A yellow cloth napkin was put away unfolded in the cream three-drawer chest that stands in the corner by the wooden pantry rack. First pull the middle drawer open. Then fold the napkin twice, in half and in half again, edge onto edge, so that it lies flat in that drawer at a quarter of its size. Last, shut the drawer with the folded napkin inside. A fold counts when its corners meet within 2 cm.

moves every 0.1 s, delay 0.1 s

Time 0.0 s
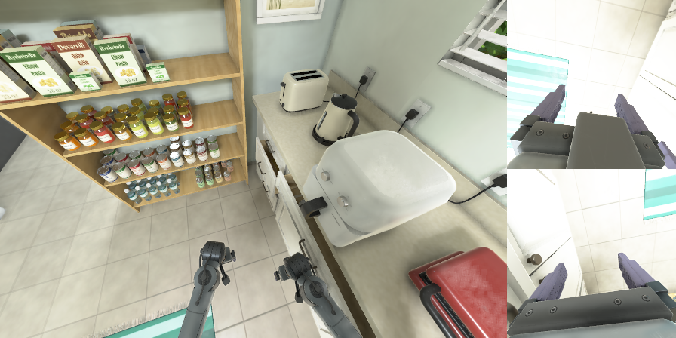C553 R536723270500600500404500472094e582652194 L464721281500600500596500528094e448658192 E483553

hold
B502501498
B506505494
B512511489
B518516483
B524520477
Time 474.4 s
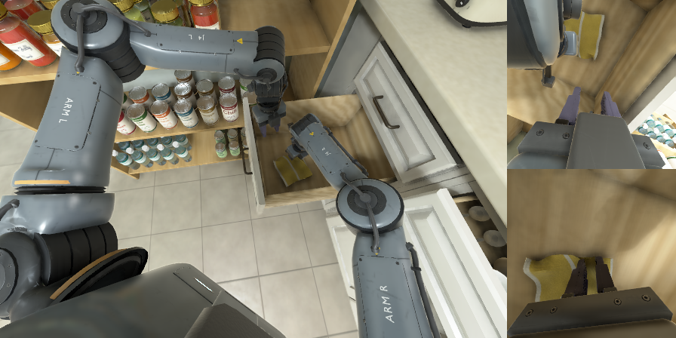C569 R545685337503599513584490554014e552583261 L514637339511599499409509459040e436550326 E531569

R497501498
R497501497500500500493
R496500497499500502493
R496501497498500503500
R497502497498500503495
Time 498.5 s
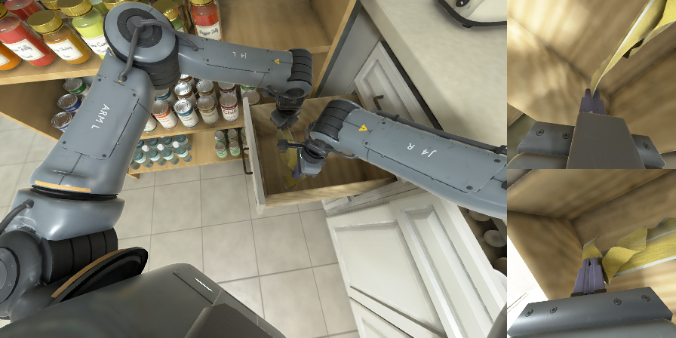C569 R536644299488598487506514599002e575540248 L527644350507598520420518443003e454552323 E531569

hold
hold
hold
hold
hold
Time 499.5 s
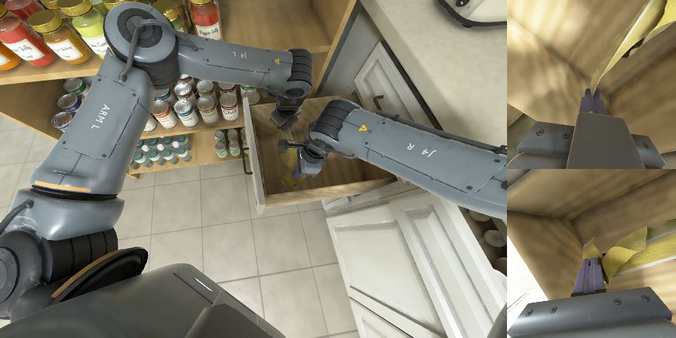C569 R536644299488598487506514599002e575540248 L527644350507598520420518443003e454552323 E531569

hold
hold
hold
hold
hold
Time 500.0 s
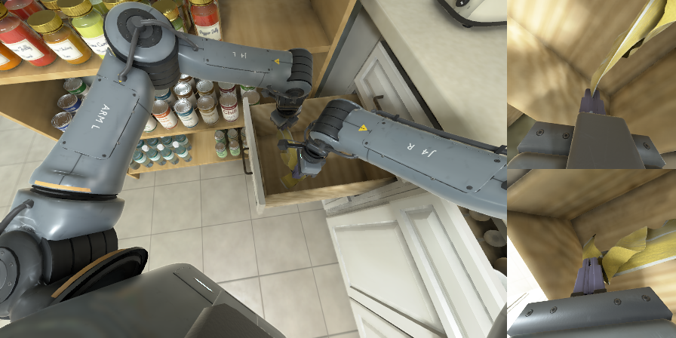C569 R536644299488598487506514599002e575540248 L527644350507598520420518443003e454552323 E531569

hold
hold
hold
R501501497498498500500 L498500504501499501500
R501501498499495500500 L498500503500500501500
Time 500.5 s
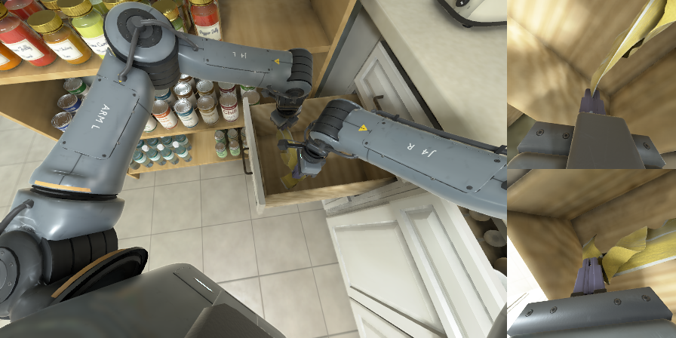C569 R536644299488598487504514599002e575540248 L527644350507598520420517443003e455552323 E531569

R500501500501491501500 L499500501499501500500
R500501503502487502500 L499500499499502500500
R500501503502484501500 L500501498499502501500
R500501503503483501500 L501501498499502501500
R500500503503483502500 L500501498499501500500
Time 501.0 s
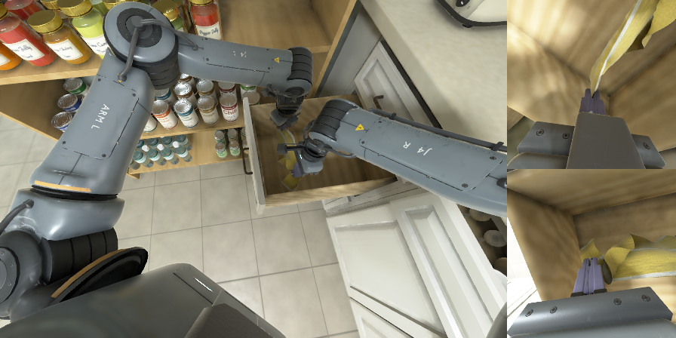C569 R536645300489599488478510597002e573538248 L527644349507598517418515446003e455552323 E531569

R500500503503482502500 L500500499499501500500
R499500502504482501500 L500500500499501500500
R499500502504482501500 L500500500499501500500
R500500502503483501500
R500499502502485501500 L500500500500501500500
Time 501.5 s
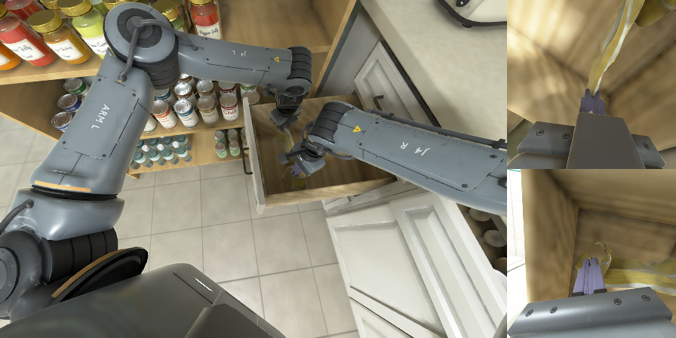C569 R535644302490599491444502583002e570535248 L527644349507598516417515447003e454552323 E531569

R500500502502488501500
R500500501502492501500
R500500500
hold
hold
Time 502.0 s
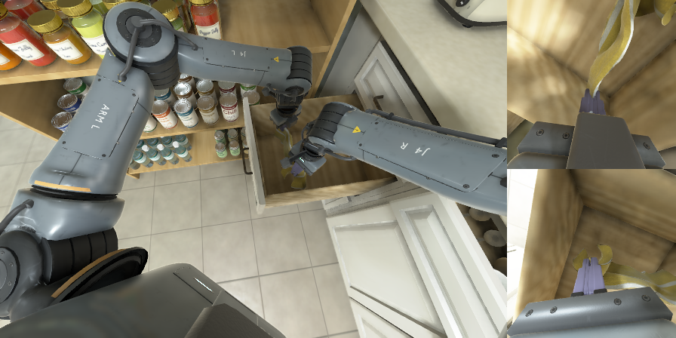C569 R535644302490599492437500577002e570534248 L527644349507598516416515447003e454552323 E531569

hold
hold
hold
hold
hold
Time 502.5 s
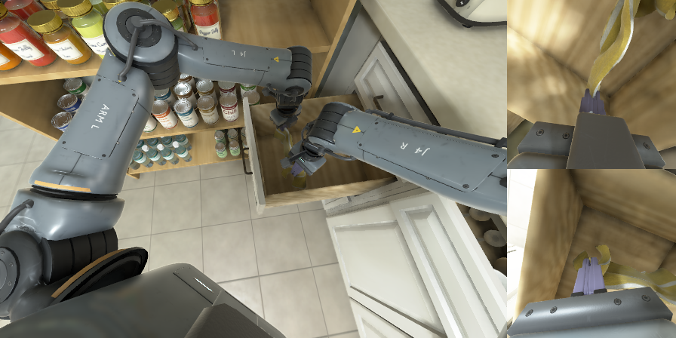C569 R535645302490599492437500577002e570534248 L527644349507598516416515447003e454552323 E531569

hold
hold
hold
hold
hold
hold
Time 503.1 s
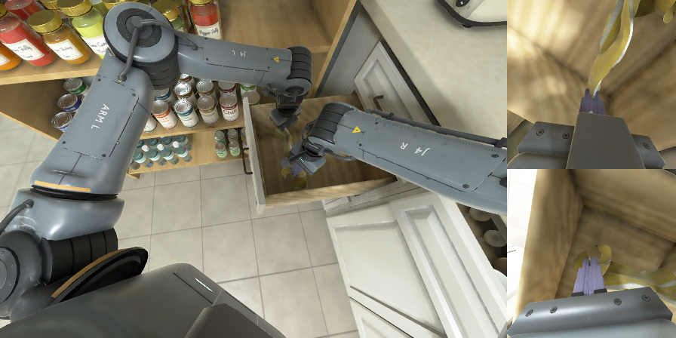C569 R535645302490599492437500577002e570534248 L527644349507598516416515447003e454552323 E531569

R499500499499499500500 L499500501501501500500
R498501498 L498501502502501500500
R497501495499500501500 L496501505503501500500
R495502493498500502500 L495502506505501501500
R495502493497500502500 L496502507506501501500
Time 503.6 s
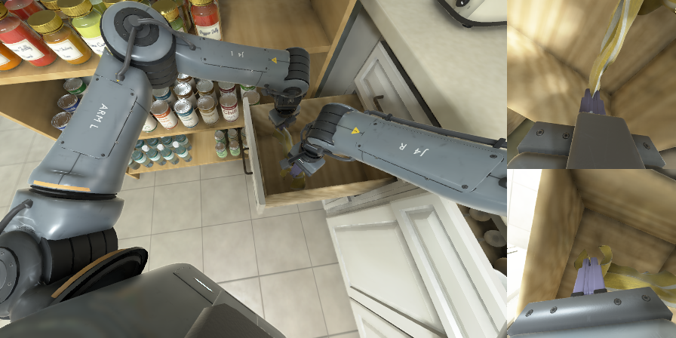C569 R534645300489599490436501577002e570535248 L526645351507598521415517449003e453551323 E531569

R495502493497500502500 L496502506505501500500
R496501494498500501500 L496501505504501500500
R498501496 L497501504503501500500
R500501498499500500500
hold
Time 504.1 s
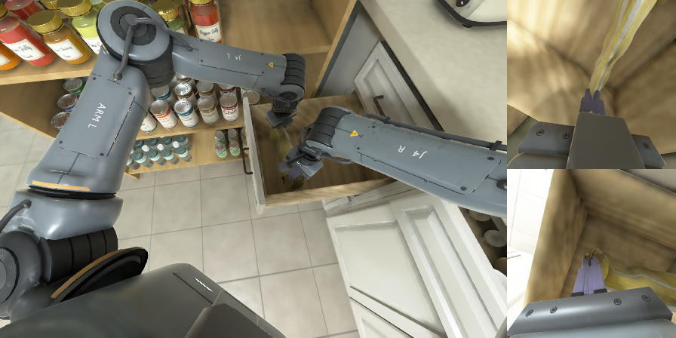C569 R532646298487598487436502577002e571535248 L524646353508596526414520452003e452551323 E531569

hold
hold
hold
hold
hold
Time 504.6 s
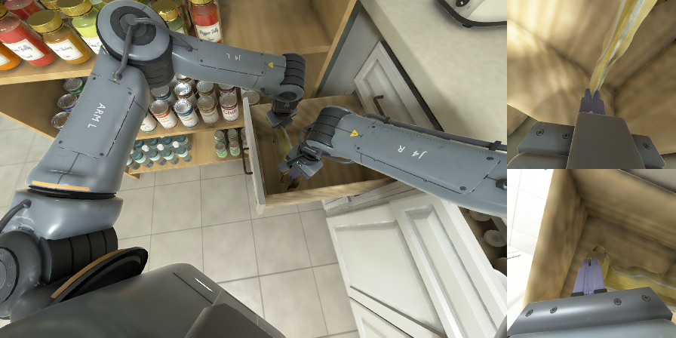C569 R532646298487598487436502577002e571535248 L524646353508596526414520452003e452551323 E531569

hold
hold
hold
hold
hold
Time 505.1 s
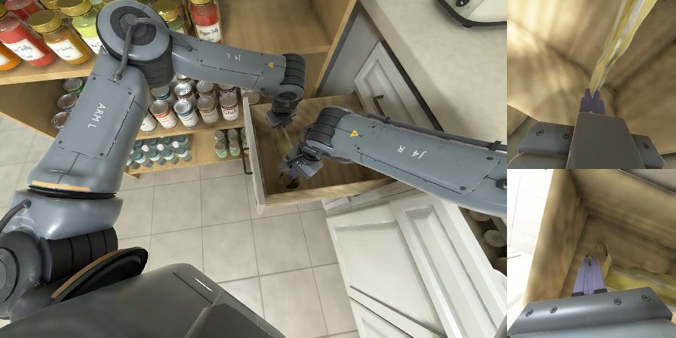C569 R532646298487598487436502577002e571535248 L524646353508596526414520452003e452551323 E531569

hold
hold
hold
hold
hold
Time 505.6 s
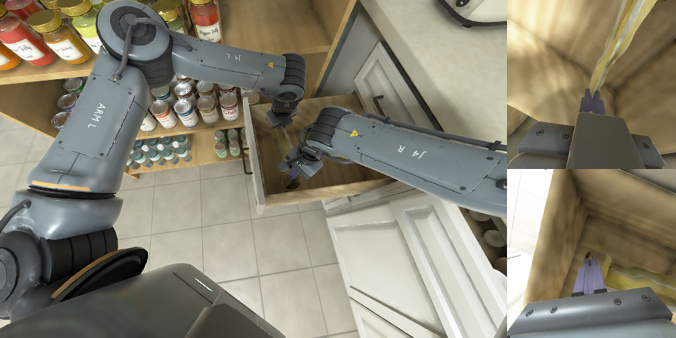C569 R532646298487598487436502577002e571535248 L524646353508596526414520452003e452551323 E531569

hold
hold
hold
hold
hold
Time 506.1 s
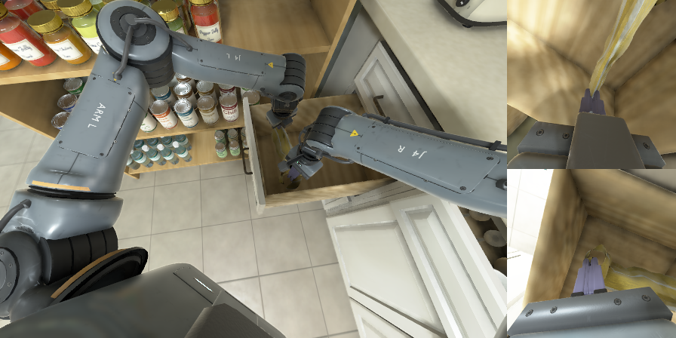C569 R532646298487598487436502577002e571535248 L524646353508596526414520452003e452551323 E531569

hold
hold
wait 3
R501503499 L500502502501499500500
R502506499499501500500 L501505501501498500500
R503511499498502501500 L502510501502497499500
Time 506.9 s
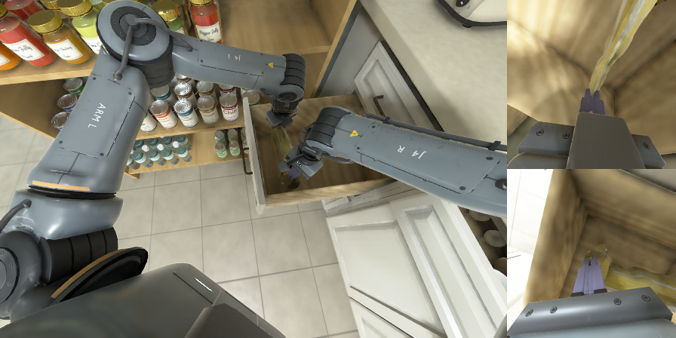C569 R532647298486598487437502577002e571536248 L525647352507596527415520451003e452552323 E531569

R504515500498503501500 L503515501502497499500e505507500
R505517500498503501500 L505517500502497498500e508506499
R507517501499503500500 L507516501503497498500e507508499
R511515501499502499500 L510514501502497497500
R515513501499502497500 L513513502502498496500
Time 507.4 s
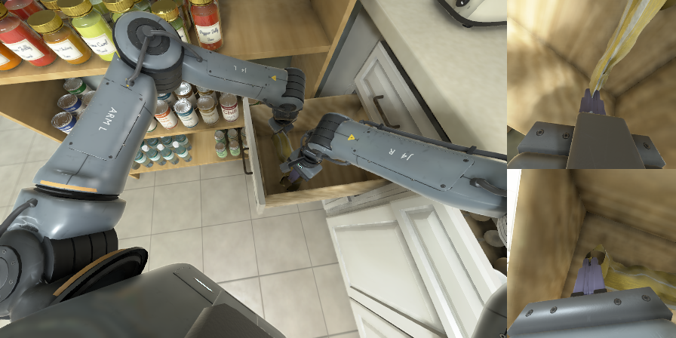C569 R535654299485598486440502580002e572542250 L527654352509595530418524448003e456556323 E531569

R516512502499502497500 L516511503502499496500
R517511502499501497500 L516510504502499496500
R518511501500501496500 L517510503502499496500
R518511501500501496500 L517511503502499496500
R517511501499501496500 L517510503502499495500
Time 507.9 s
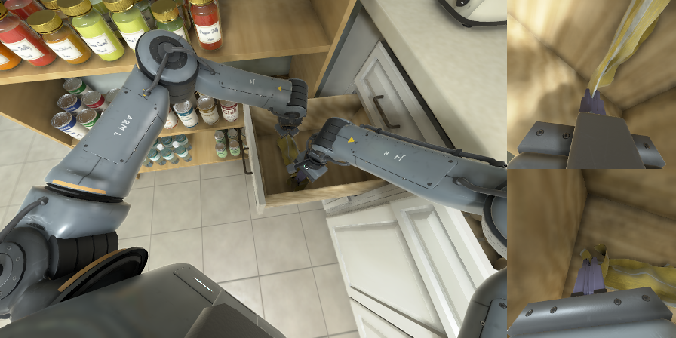C569 R544660300490598486442506582002e572545251 L536661353515593533421531447003e461562322 E531569

R517511502499501496500 L516511503502499495500
R516512502500501496500 L515511504502499496500
R516513501500501497500 L515512504502499496500
R517513501499501497500 L515512503502499496500
R517513501499502496500 L515512503502499496500
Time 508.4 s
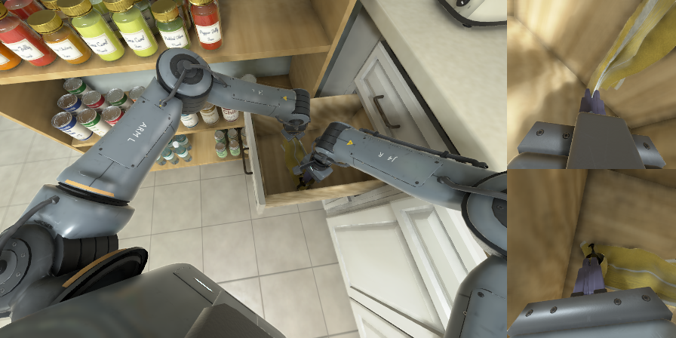C569 R554668301496599486444510582002e571550253 L546668355523591536425540447003e465569321 E531569

R516513501500502496500 L515511504502498496500
R516513501500501497500 L515512503502499496500
R516513501499501497500 L515512503502499495500
R516512501499501496500 L515512503502499495500
R516512501500501496500 L515512504502499496500
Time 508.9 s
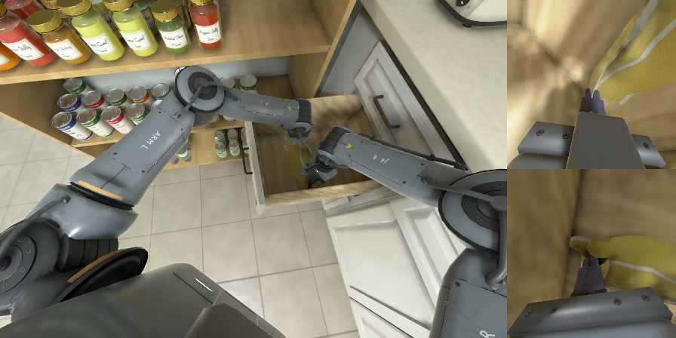C569 R561674302501599486447513584002e571555255 L553674356529588538429546447003e470576318 E531569

R517512501500501496500 L515512504502499496500
R517512500 L515511503502500496500
R515511501499500497500 L513509504502500497500
R511508500 L510507503501500497500
R507505500500501498500 L506504503
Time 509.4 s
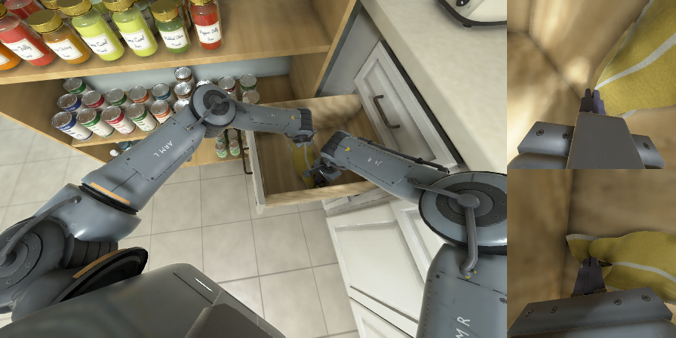C569 R569680304506599486447515584002e570560256 L562680357534585540432552448003e475583314 E531569

L502502502
hold
R502501498
hold
hold
R501500499499501500538
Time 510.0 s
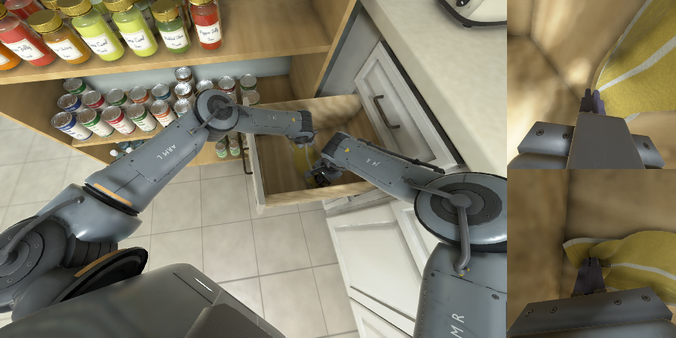C569 R570681304507599487448515584002e570560255 L563680357535585540433553448003e475583314 E531569

hold
R502500499499502499500
hold
R502500499500502499500
R502500501501503499500 L500501500
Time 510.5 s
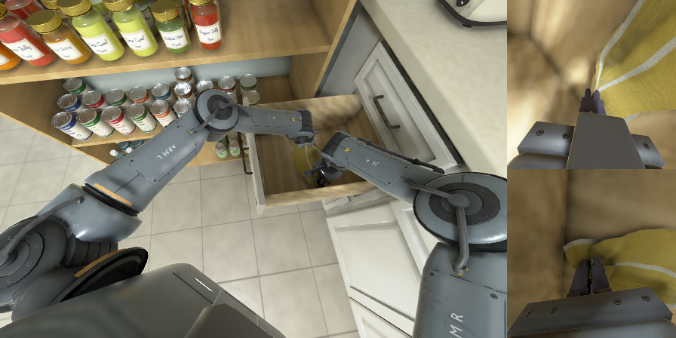C569 R571680304508599487451515586032e570560255 L562680357535584541433553448003e475583314 E531569

R502499502
R501499501500502499500
R500496501500503499500
R499493502501503499500
R499488502502503499500
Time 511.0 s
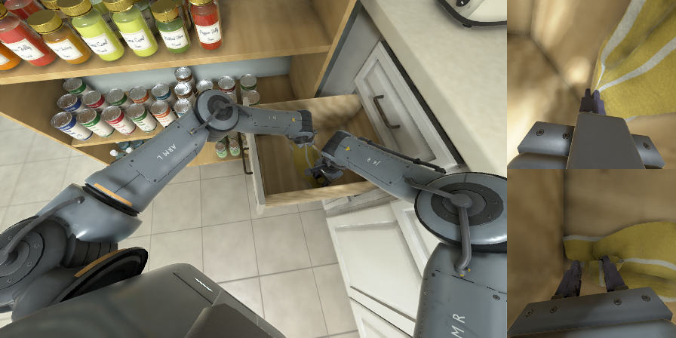C569 R571679304509599487455515588040e571559255 L562680357535585540433553448003e475583314 E531569

R499483502502503499500
R498480502502503499500
R495480502502504500530
R489483502502506501500e506490495
R484486501502508502500
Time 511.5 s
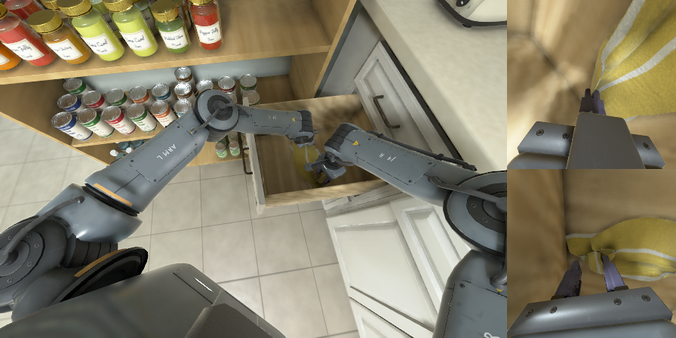C569 R568669306509599491462512592040e573552253 L562681357535585540433553448003e475583314 E531569

R480489501502509503500
R479492500502510503500
R483495500501508503500
R489497500501505502500
R495498500
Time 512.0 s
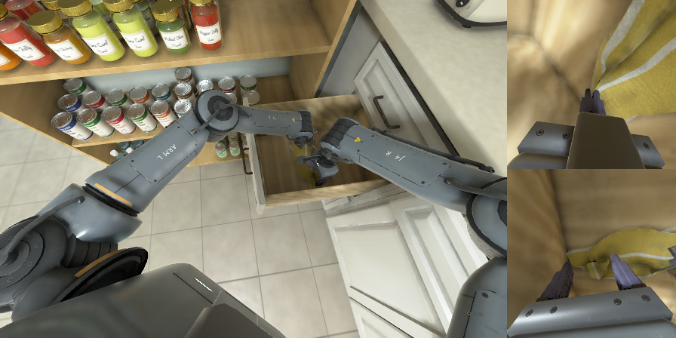C569 R559665306503600494477507597070e575551251 L562681357535585540433553448003e475584314 E531569

hold
hold
hold
R500501500500502500500 L499498499
R500501499500505500500e506506498 L497494499500500501500
R500500499501508500500e510510497 L494489499499501502500
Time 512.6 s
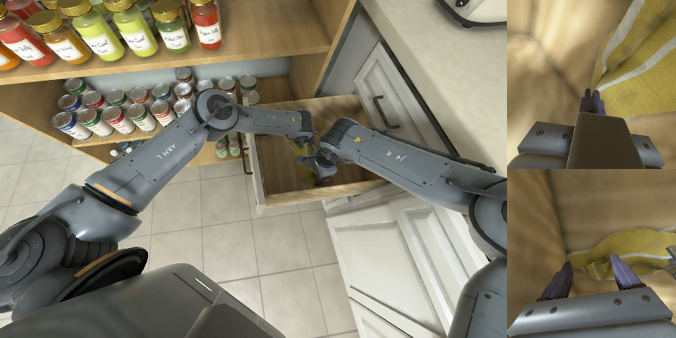C569 R559665306502600494482507598070e576552251 L561679357534585540432552448003e475582314 E531569

R500500500501511500500 L493485498498501503500
R500500500501513500500 L492483498498501503500e496482505
R500500500501513499500 L491483498498502503500
R500500500501513499500 L490482497498502504500
R500500500501514499475 L490482498498502504500
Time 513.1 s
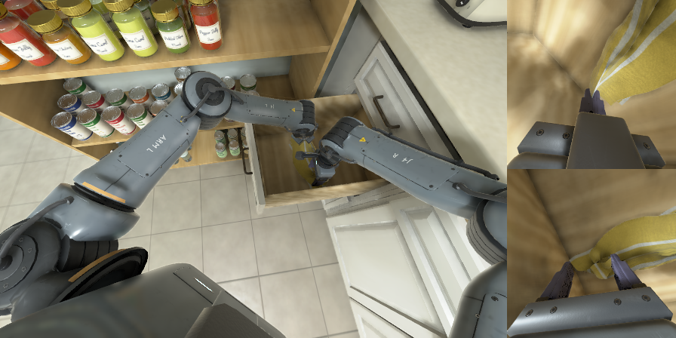C569 R559665306502600495504505600070e579554250 L557670356530588536428546449003e472573317 E531569

R500501500501516499500 L491483498498503503500
R500502500501516499500 L492483497498504503500
R500503500500517498500 L492483497498505503500
R501503501500518498500 L492483497497506503500
R500503501501518499500 L491483497497506503500
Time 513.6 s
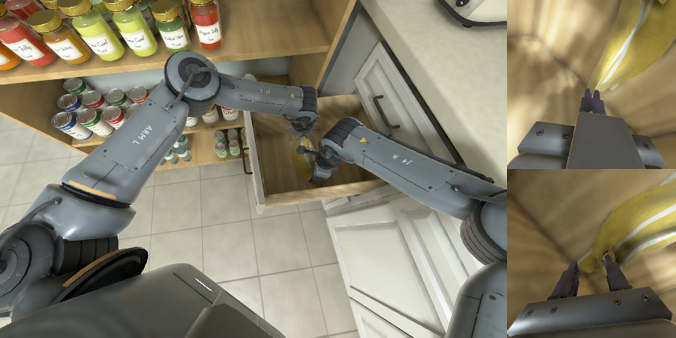C569 R559666306503600495539503592045e580558250 L552660354528592529420539454003e467566320 E531569

R500503500501518499500 L491484498498506503500
R500503501500518498500 L493486497498506503500
R501503501500518498500 L493487497497506503500
R500504502500518499500 L494491498497507503500
R501505503500518499500 L497494499498507503500
